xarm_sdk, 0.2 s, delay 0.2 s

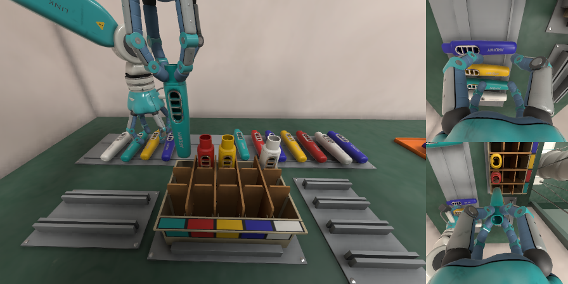R 391 54 263, -2 -1 -100, -69 72 1, 16, tips 0 -14 123, 14 0 123, 0 15 123, -15 0 123. L 534 165 76, 1 -1 -100, -67 -74 0, 64, tips 0 39 123, 38 0 123, 0 -39 123, -38 0 123. Base. Head 0 34. Camera 166 0 298, 83 0 -56, 0 -100 0
right.set_servo_cartesian([390.8, 53.6, 263.2, 179.6, -0.9, -136.4])
right.set_gripper_position(107)
right.move_thumb(0.0, -14.4, 122.5)
right.move_index(14.5, 0.0, 122.9)
right.move_middle(0.0, 14.8, 122.7)
right.move_ring(-14.7, 0.0, 122.8)
left.set_servo_cartesian([534.2, 165.3, 76.2, -179.8, -0.8, -42.4])
left.set_gripper_position(432)
left.move_thumb(0.0, 38.7, 122.8)
left.move_index(38.4, 0.0, 122.7)
left.move_middle(0.0, -38.7, 123.0)
left.move_ring(-38.3, 0.0, 122.6)
base.move(0.0, 0.0, 0.0)
head.move(0.1, 33.8)

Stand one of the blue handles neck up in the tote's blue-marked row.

right.set_servo_cartesian([390.5, 53.4, 263.9, 179.6, -0.9, -136.4])
right.set_gripper_position(6)
right.move_thumb(0.0, 2.2, 113.1)
right.move_index(-9.5, -1.0, 107.9)
right.move_middle(0.0, -7.7, 108.2)
right.move_ring(8.7, -0.5, 108.5)
left.set_servo_cartesian([536.5, 163.3, 72.8, -179.8, -0.4, -41.7])
left.set_gripper_position(436)
left.move_thumb(0.0, 39.1, 122.7)
left.move_index(38.8, 0.0, 122.7)
left.move_middle(0.0, -39.1, 123.0)
left.move_ring(-38.6, 0.0, 122.7)
base.move(0.1, 0.0, 0.0)
